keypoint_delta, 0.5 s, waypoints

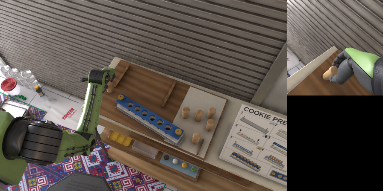R -232 1123 773, 0 100 0, 19 0 98, 29, tips 15 23 124, 24 67 125, 6 67 125, -10 41 62. Base. Camera 1210, -4 85 52, 100 4 0

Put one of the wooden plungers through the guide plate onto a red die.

R538420471495499512500501480t500511498i500495499m500494498r500501494 B500500500
